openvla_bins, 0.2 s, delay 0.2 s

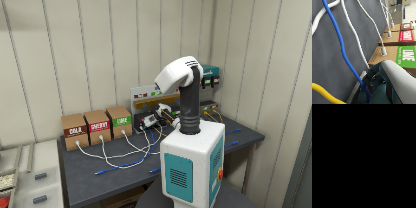R -65 187 1525, -24 53 81, -87 26 -42, 4, tips 18 33 107, 20 58 108, 7 45 63, -11 43 56, -22 42 51. Base. Camera 753, 0 -94 -35

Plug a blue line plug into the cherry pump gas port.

126 125 132 139 125 133 0 128 126 129 128 129 129 128 128 128 128 128 128 128 128 128 128 128 128
